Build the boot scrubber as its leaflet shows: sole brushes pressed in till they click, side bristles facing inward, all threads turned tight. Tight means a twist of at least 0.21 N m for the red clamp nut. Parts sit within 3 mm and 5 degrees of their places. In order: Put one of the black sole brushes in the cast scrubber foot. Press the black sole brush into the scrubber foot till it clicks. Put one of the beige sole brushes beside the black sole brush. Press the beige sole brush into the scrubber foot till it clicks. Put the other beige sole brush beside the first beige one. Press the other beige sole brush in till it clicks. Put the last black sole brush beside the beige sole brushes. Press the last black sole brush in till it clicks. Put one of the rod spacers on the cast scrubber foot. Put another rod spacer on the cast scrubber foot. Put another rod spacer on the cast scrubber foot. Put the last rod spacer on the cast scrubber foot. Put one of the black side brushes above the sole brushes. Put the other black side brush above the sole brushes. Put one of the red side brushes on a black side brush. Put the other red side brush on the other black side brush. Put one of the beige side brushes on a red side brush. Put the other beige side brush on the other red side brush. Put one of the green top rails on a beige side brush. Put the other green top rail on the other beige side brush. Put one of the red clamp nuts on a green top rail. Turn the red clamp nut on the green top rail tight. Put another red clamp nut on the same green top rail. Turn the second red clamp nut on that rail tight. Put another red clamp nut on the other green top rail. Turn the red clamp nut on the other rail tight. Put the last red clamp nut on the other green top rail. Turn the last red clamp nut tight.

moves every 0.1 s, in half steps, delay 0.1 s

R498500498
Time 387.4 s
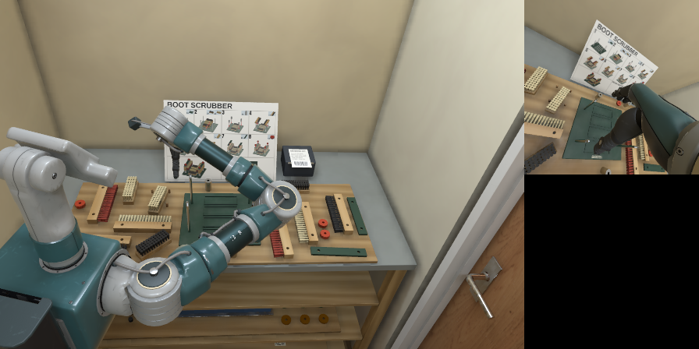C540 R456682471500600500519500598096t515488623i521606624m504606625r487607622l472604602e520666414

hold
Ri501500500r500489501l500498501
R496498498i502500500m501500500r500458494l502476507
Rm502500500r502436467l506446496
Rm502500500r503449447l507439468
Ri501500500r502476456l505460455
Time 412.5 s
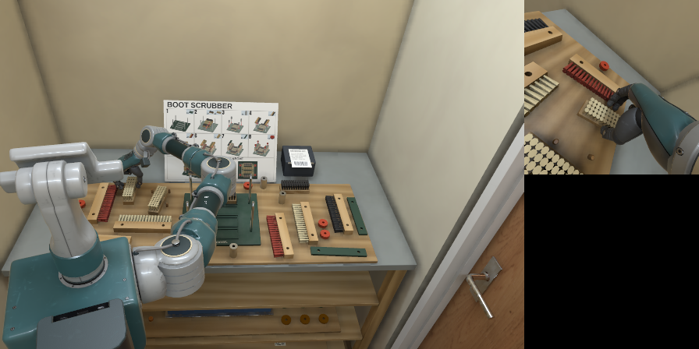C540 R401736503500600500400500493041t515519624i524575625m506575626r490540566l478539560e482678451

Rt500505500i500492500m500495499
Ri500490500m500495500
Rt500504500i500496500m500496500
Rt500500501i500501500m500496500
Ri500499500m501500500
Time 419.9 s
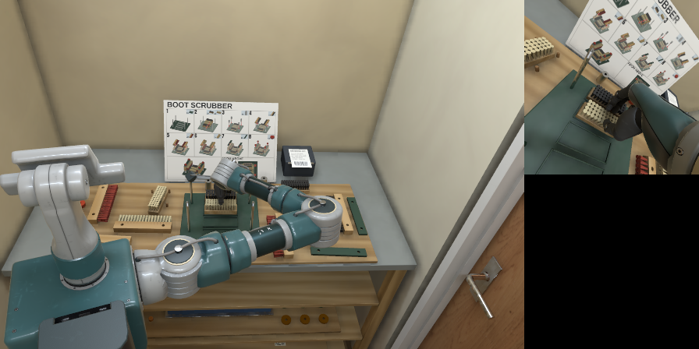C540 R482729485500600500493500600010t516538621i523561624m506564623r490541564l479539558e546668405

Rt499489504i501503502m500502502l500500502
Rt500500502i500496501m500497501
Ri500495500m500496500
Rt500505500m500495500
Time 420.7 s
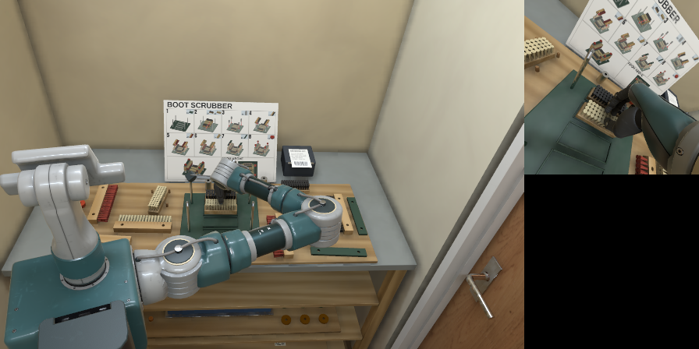C540 R482729485500600500493500600010t515535624i523559625m506561625r490540566l479539559e546668406

R498514498r499500500
R498518498
R500520496
R500528498t501499500
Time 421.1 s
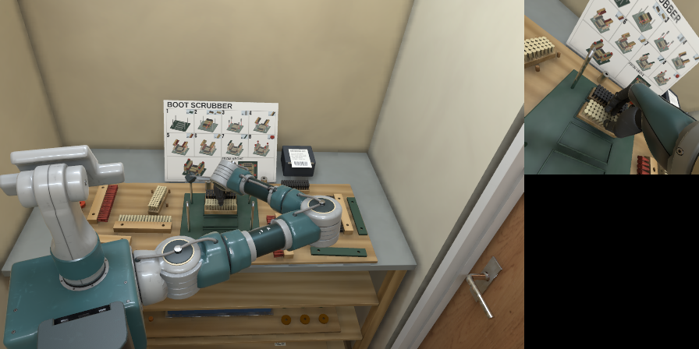C540 R482730485500600501493499600013t514533625i524561626m506561625r490540566l479539560e546668406

R502534498t502499500i500501500e498498502
R502538498e498498504
R502540498e500500502
R502540498t503498501e502504502
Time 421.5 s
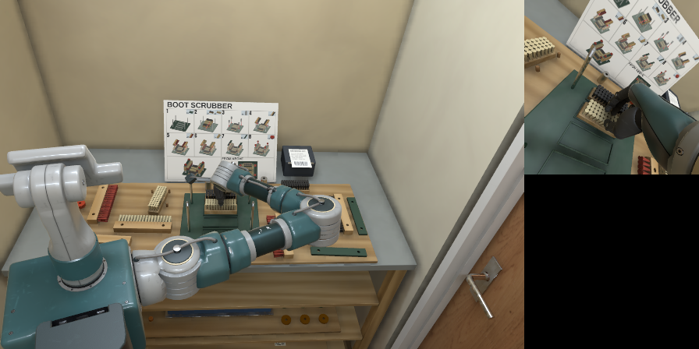C540 R482731485500600501493499600013t514534623i524562625m506562625r490540566l479539560e545668406

R502532496t502500501e500504500
R502518494t502502500e502502496
R502502494i501504502m501502502e502500494
R502486496t502502500i501504502m501502502
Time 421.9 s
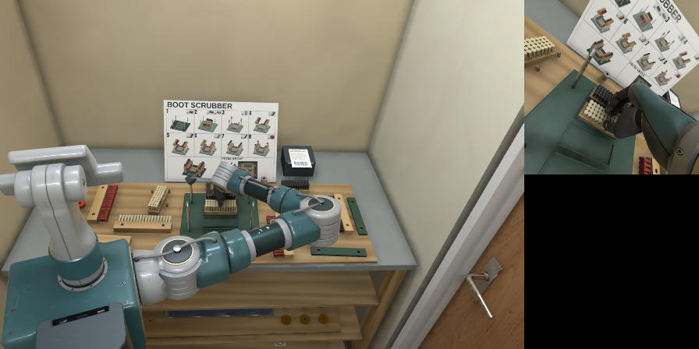C540 R482731485499600501493499600013t515532625i523559624m506560624r490540566l479539560e545668406

R500474496
R498476496t499500500
Ri500499499m500500499
Rm499499499
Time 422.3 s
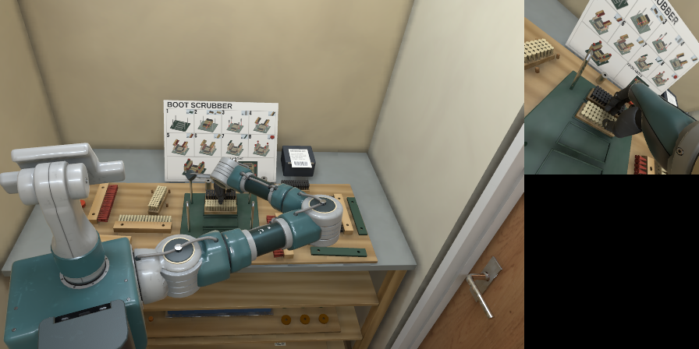C540 R482728485500600500493500600014t516533625i524563626m507562626r490540566l479539560e546668406

hold
R498498498
R491494511500494500500t500495500i500505500m500505500
R476486532500486500500t500489500i500511500m500511500
R458482559500474500500t500487500i500513500m500513500
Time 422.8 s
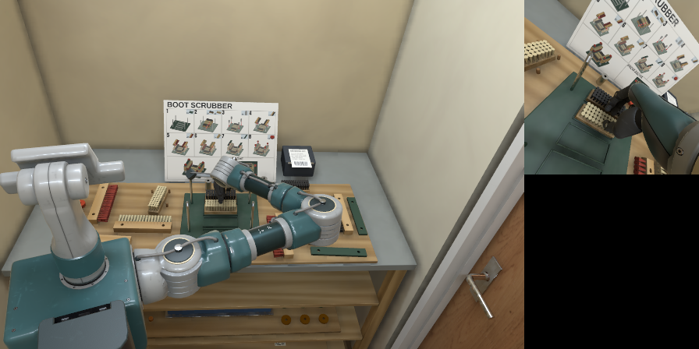C540 R481727486500600500490500600018t515530625i524564625m506564625r490540566l479539560e546667406

R442484580500464500500
R427488591502454500500m500505500
R417490588502446500500
R408492574502440500500t500499500
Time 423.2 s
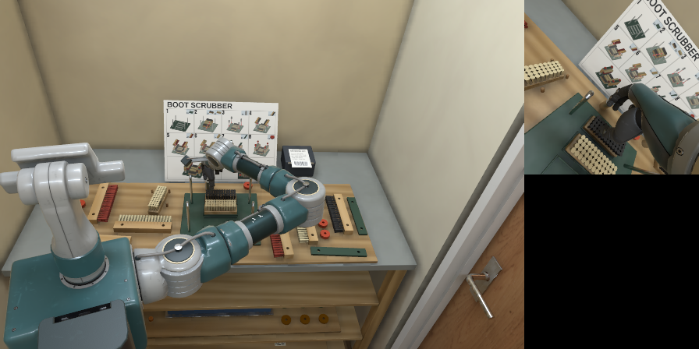C540 R469725503500600500464500593041t515519625i524575625m506575625r490540566l479539560e537667419

R402494555502434500500e426498575
R400496527502430500500e429502563
R400498497502428502500e438508550
R404502463502428502500e454516533
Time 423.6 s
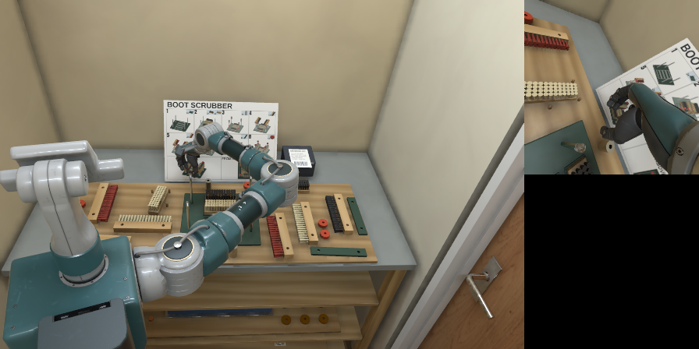C540 R449724513500600500426500567042t515519625i524575625m506576625r490540566l479539560e522666435

R411504433502430500500e464514525
R424508420500440500500
R440508421500452500500
R458508437500466500500
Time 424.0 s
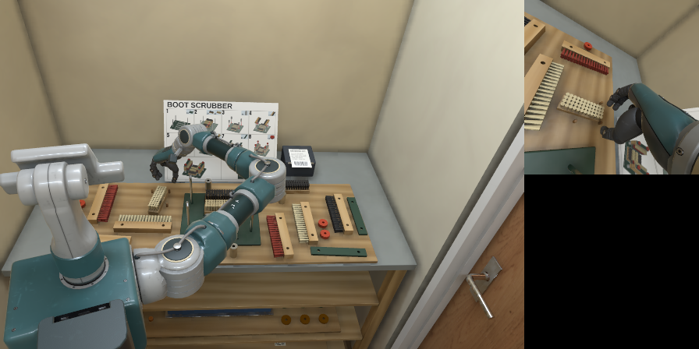C540 R432725501500600500404500528042t515519625i524575625m506576625r490540566l479539560e515668440

R473512452500478500500
R484510471500488500500
R493506485
hold
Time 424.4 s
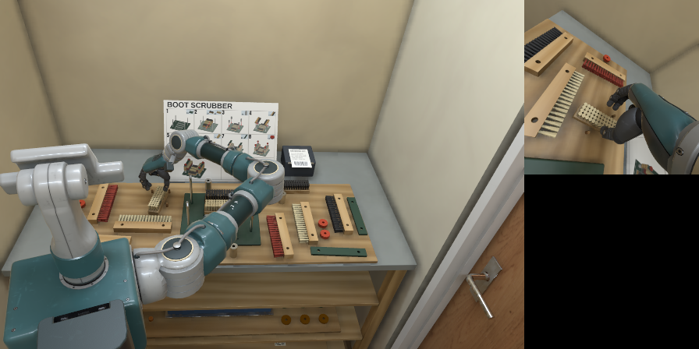C540 R427727493500600501401500514042t515519625i524575625m506576625r490540566l479539560e514670440

hold
hold
R500514498
R500528496500498500500
R500536496
